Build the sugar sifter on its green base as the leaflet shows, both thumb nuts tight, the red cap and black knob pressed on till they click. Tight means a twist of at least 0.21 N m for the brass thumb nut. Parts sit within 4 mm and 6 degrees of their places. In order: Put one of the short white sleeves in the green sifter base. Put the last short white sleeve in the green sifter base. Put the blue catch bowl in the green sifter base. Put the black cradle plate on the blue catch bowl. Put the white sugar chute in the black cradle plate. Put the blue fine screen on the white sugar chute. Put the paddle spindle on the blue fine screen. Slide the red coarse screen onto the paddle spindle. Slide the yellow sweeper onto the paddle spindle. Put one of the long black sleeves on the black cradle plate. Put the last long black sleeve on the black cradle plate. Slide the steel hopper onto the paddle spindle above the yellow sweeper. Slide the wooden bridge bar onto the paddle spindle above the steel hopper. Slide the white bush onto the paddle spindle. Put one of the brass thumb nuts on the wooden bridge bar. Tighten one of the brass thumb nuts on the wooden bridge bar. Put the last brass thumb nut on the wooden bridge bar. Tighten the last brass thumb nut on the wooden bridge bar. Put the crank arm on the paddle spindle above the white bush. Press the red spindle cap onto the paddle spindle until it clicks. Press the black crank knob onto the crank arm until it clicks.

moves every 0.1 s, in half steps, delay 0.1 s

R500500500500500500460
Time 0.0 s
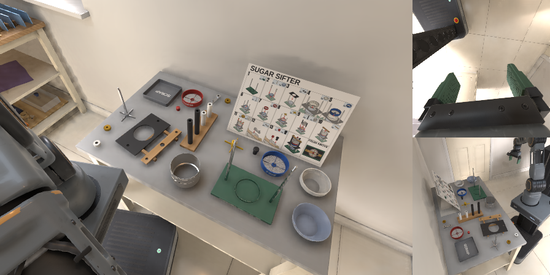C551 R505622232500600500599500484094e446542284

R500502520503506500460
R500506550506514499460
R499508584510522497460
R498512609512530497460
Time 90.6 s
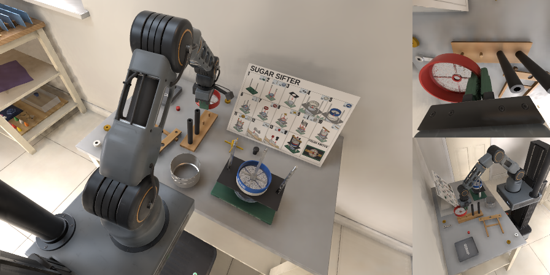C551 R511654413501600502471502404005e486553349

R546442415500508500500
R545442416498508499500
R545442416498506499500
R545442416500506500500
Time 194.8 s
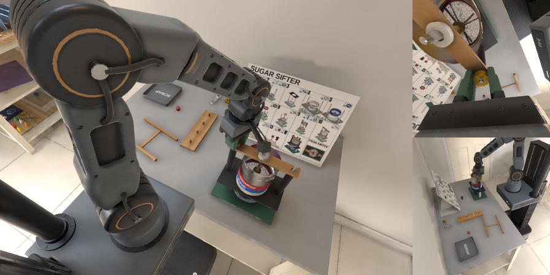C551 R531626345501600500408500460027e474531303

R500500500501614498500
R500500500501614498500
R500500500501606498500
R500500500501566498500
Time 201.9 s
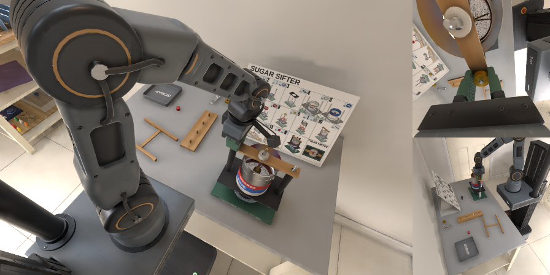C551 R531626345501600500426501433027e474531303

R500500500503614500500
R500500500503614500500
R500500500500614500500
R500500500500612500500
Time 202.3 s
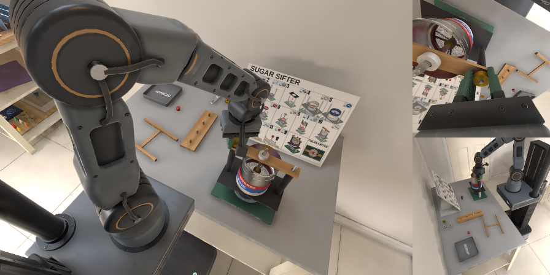C551 R531626345501600501400501503027e473531303

R500500500500606500500
R500500500500566500500
hold
hold
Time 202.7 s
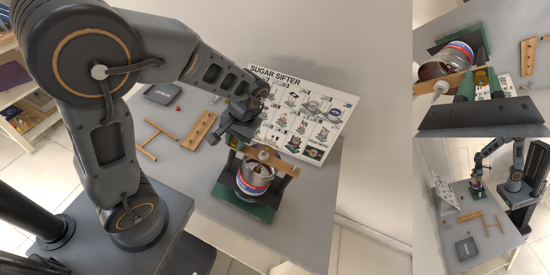C551 R531626345501600500420501560027e474531303

hold
R500500500500500500511
hold
hold
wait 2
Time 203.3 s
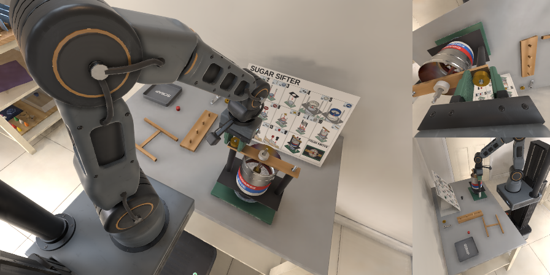C551 R531626345501600500420501560038e474531303

hold
R500500500500476500500
R500500500500432500500
R500500500500402500500
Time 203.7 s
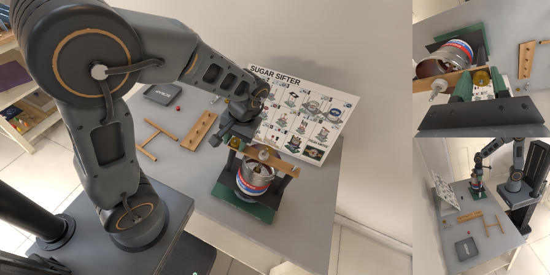C551 R531626345501600500412501548038e474531303

R500500500500394500500
R500500500500394500500
R500500500500392500500
R500498500500392500500
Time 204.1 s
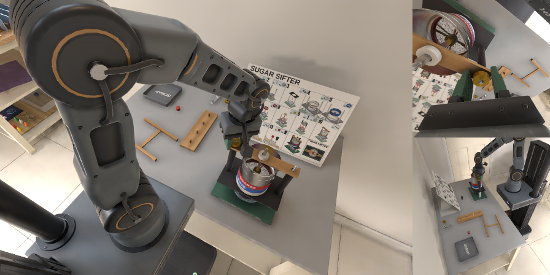C551 R531626345501600501405501469038e473531303

R500498500498394499500
R500500500498392499500
R500500500500392500500
R500500500500394500500
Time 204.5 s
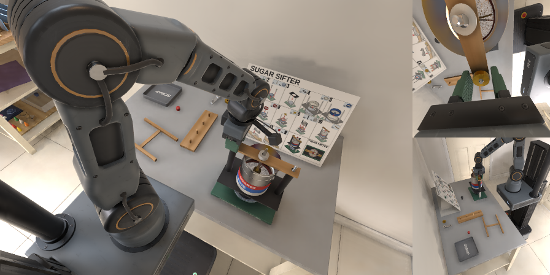C551 R531626345501600501459501409038e473531303

R500500500500394500500
R500500500498394499500
R500500500498394499500
R500500500500392500500
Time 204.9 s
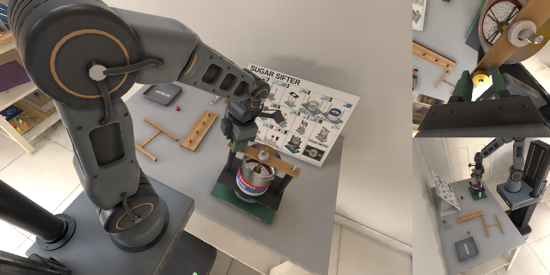C551 R531626345501600501548500412038e473531303

R500500500500392500500
R501500498498392499500
R500500500498394499500
R502500501498394499500
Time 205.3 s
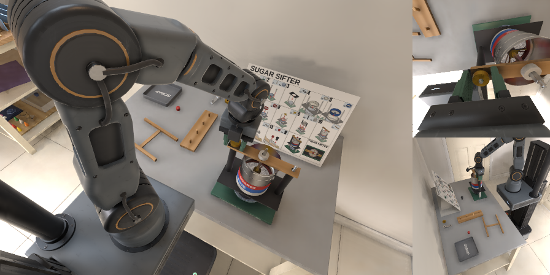C551 R531626345501600501594499466038e473531303

R502500501498392499500
R500500500500392500500
R500500500500394500500
R500500500498394499500
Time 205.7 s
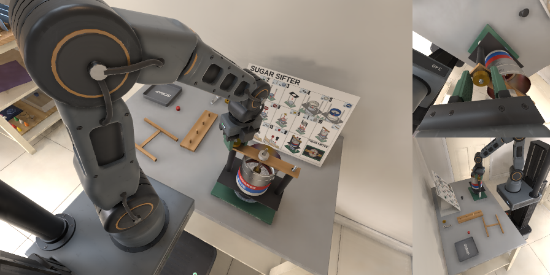C551 R531626345501600501589499546038e473531303

R500500500498392499500
R500500500500418500500
R500500500500462500500
hold
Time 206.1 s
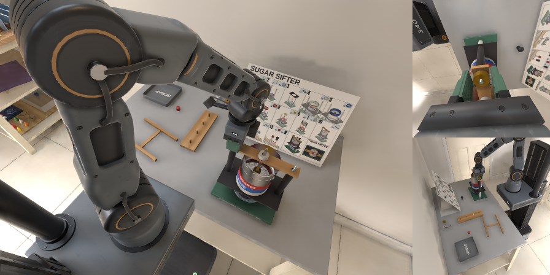C551 R531626345501600501540499591038e473531303

hold
hold
R500500500500500500462
hold
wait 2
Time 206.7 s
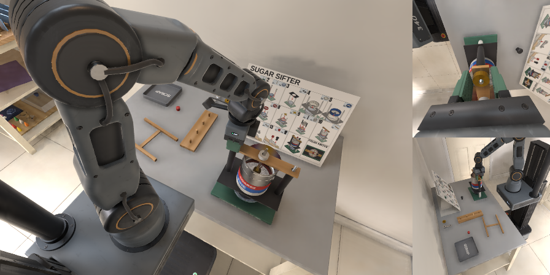C551 R531626345501600501539499592038e473531303

hold
hold
R500500500500524500500
R500500500500564500500
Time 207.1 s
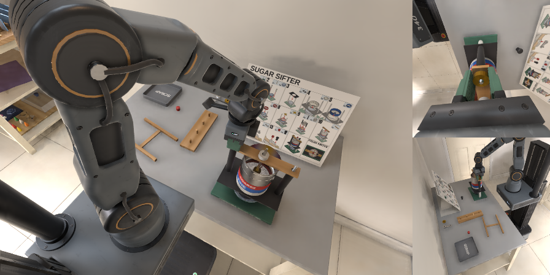C551 R531626345501600501541499591028e473531303

R500500500500592500500
R500500500502600501500
R500500500502600501500
R500500500500600500500
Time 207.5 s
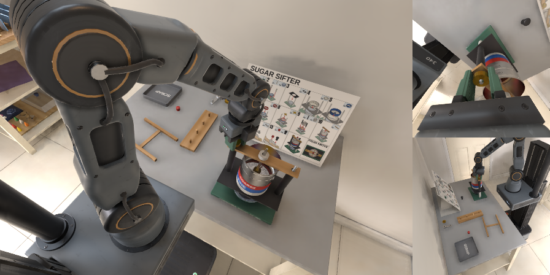C551 R531626345501600501594499535028e474531303

R500500500500600500500
R500500500502600501500
R500500500502586501500
R500500500500558500500
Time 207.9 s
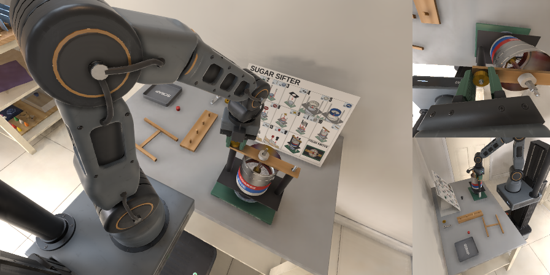C551 R531626345501600501595499470028e474531303

R500500500500540500500
R500500500500536500500
R500500500500536500500
R500500500500534500500
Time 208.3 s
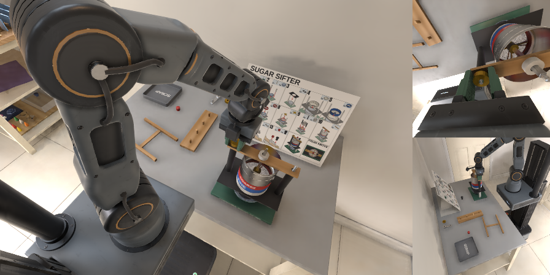C551 R531626345501600500580499441028e474531303

R500500500500534500500
R500500500500534500500
R500500500500534500500
R500500500500536500500
